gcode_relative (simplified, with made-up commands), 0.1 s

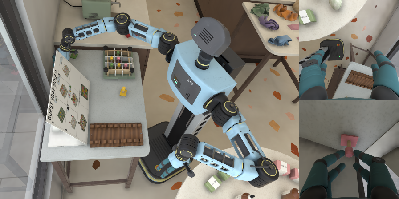R 581 -557 922, 40 3 -91, -8 100 0, 18, tips 18 -17 131, 19 17 131, -19 18 131, -19 -18 131. L 345 296 1050, 0 0 -100, 100 -5 0, 112, tips 19 66 131, 19 -66 131, -19 -66 131, -19 66 131. Base. Camera 746 455 2031, -40 -42 -81, -85 50 16

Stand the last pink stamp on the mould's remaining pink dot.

T1 G91 G1 X0.0 Y0.0 Z0.0 A0.0 B0.0 C0.0 S19.0
T1 M100 (thumb) 0.0 -1.9 0.1
T1 M100 (index) 0.0 1.9 0.1
T1 M100 (middle) 0.0 -1.5 0.0
T1 M100 (ring) 0.0 1.5 0.0
